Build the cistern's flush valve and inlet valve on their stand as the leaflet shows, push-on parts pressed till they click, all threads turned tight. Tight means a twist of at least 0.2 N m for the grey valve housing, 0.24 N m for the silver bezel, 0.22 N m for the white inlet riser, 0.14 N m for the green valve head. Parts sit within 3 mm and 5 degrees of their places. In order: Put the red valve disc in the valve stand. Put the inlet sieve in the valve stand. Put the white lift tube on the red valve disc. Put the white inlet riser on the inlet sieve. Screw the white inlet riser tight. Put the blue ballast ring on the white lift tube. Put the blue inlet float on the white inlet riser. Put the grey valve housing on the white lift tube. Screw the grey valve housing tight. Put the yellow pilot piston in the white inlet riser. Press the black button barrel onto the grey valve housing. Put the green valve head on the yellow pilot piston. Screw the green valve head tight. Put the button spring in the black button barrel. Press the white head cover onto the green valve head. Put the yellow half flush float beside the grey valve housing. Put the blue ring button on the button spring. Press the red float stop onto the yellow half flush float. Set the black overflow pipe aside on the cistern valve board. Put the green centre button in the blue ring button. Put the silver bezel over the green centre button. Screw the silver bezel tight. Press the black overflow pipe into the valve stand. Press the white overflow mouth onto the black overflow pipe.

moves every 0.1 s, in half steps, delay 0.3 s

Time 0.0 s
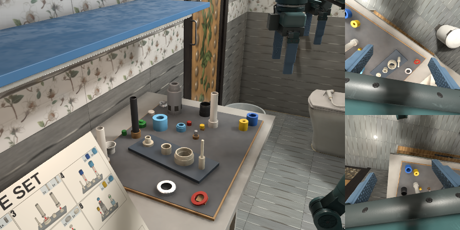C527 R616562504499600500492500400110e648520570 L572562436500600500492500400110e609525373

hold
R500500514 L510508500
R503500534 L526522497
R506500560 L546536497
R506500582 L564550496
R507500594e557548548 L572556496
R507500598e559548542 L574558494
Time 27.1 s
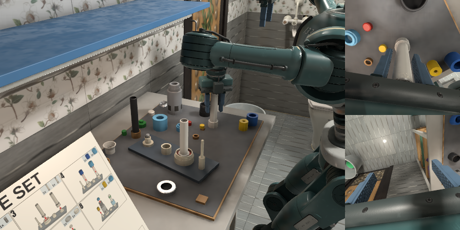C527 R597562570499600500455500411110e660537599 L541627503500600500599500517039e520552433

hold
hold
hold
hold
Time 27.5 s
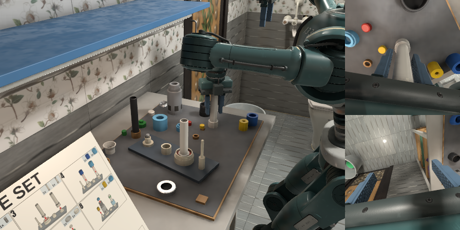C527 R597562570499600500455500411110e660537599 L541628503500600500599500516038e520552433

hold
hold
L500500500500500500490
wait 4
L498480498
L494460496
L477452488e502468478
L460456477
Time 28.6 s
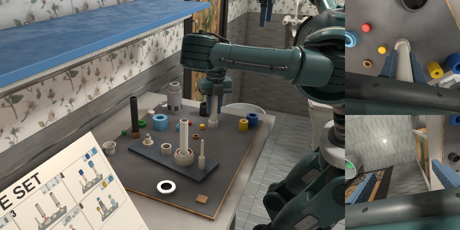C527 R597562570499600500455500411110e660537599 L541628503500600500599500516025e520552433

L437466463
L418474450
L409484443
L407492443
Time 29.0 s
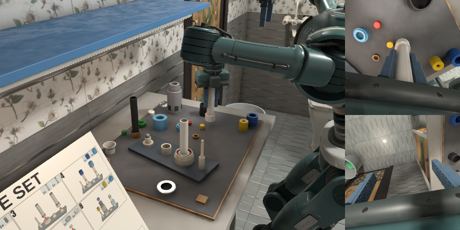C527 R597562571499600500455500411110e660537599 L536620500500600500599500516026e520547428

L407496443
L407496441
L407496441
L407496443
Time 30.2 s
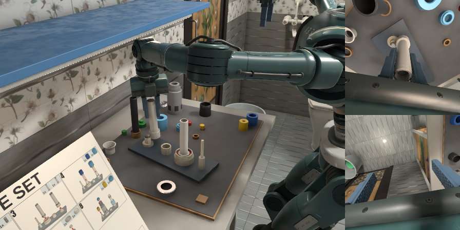C527 R598562571499600500455500411110e660537599 L486614470506600503599494515025e522551404

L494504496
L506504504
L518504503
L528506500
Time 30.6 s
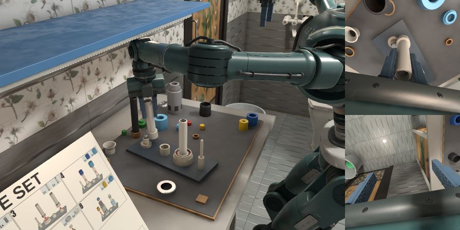C527 R598562571499600500455500411110e660537599 L485614469506600503599494515025e522551404

L530510498
L522514496
L512520495
L506520498
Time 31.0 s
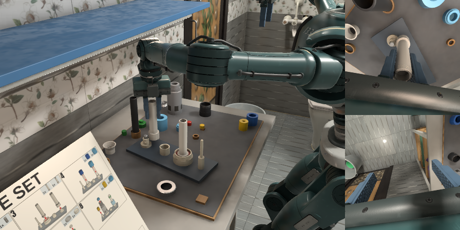C527 R597562570499600500455500411110e660537599 L488615469500600500599500517025e522550402

L502516500
L500510500
L500504500
hold
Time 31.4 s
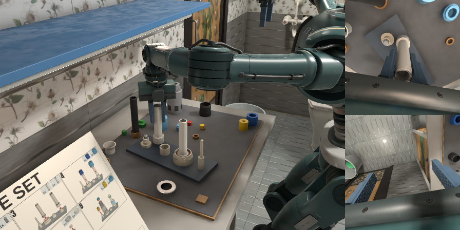C527 R597562570499600500455500411110e660537599 L491618469500600500599500516025e522551401

hold
L500500500500500500510
hold
hold
hold
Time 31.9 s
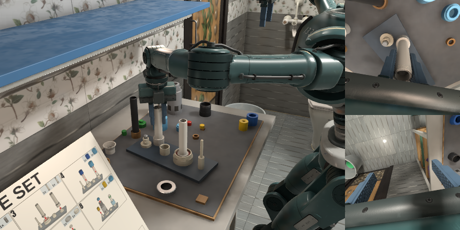C527 R597562570499600500455500411110e660537599 L491620469500600500599500516025e522552401

L500506500
L500518500
L500526500
L500528500
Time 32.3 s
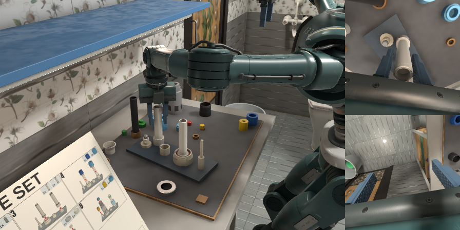C527 R597562570499600500455500411110e660537599 L491620469499600500599500516035e522552401

L500520500
hold
L500502500
L500500500500500500483
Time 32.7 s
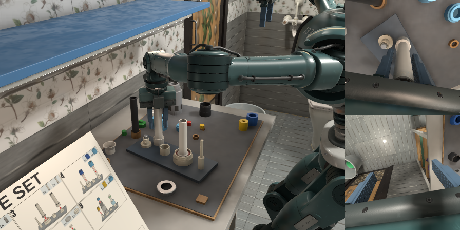C527 R597562570499600500455500411110e660537599 L491624469500600500599500516035e522554401

hold
hold
hold
hold
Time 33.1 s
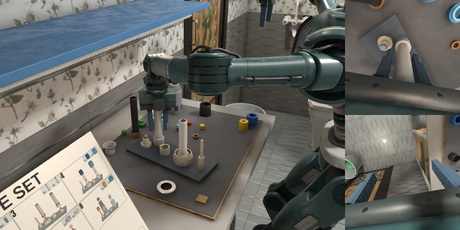C527 R597562570499600500455500411110e660537599 L491625469500600500599500516032e522554401

hold
L500478502500516500490
L498458504500534500500
L491450507500550500500e500478506
L482456505500560500500e499482510
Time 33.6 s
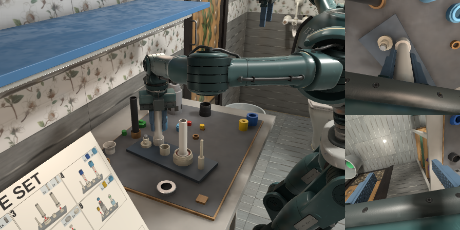C527 R597562570499600500455500411110e660537599 L491625469500600500599500515025e522554401

L470468496500566500500e500486506
L461480485500566500500
L458494479500556500500
L465504483500542500500
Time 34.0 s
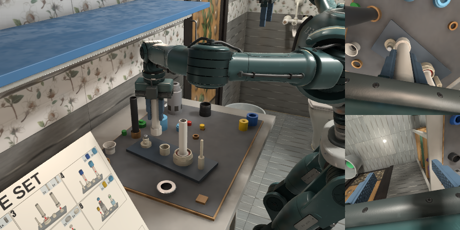C527 R597562570499600500455500411110e660537599 L489615470499600500597501477025e522550402

L479506490500524500500
hold
hold
L500500500
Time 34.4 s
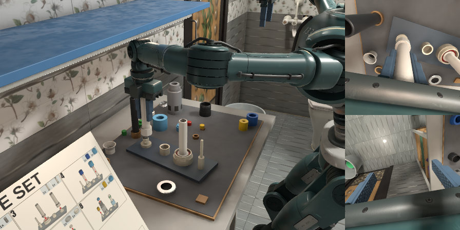C527 R597562570499600500455500411110e660537599 L481615466500600500583501444025e522551403

hold
L500508500
L500518500498500500500
L500524500
L500526500
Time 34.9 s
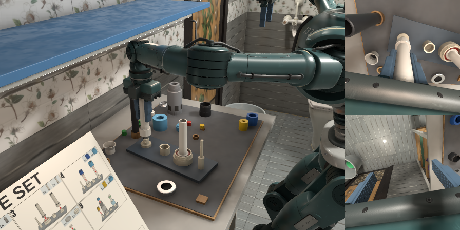C527 R597562570499600500455500411110e660537599 L480615466500600501582501442025e522551403

L502524500
L502520498
L502512500
hold
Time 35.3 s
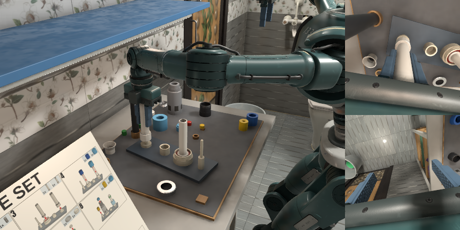C527 R597562570499600500455500411110e660537599 L480620466500600500582500442025e522553404

hold
L500510500500524500500
L500512500500550500500
L500512500500570500500
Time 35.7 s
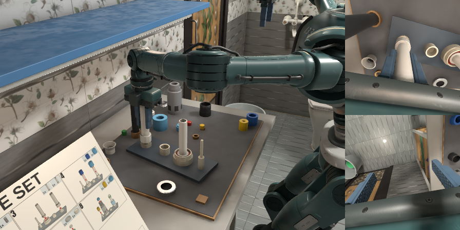C527 R598562570499600500455500411110e660537599 L480621466499600500582501442025e521554403

L500510502500584500500
L500510502500590500500
L500508502500592500500e500502500
L500506502500592500500e500500500
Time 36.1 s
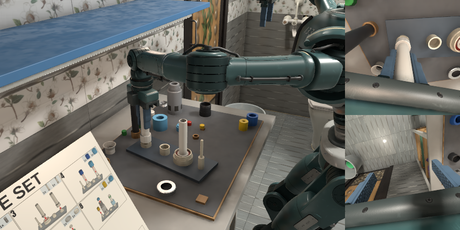C527 R598562570499600500455500411110e660537599 L480621466499600500555501416025e521554404

L500504502500592500500
L500502504500592500500
L500500504500590500500
L502500502500580500500
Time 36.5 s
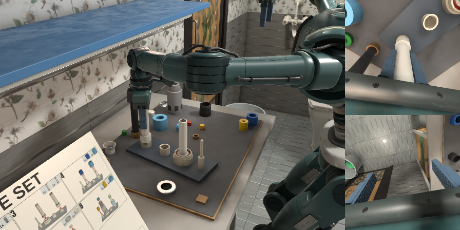C527 R597562570499600500455500411110e660537599 L480621467499600500491500400025e521554404

L502500502500562500500
L500500502500536498500
hold
hold
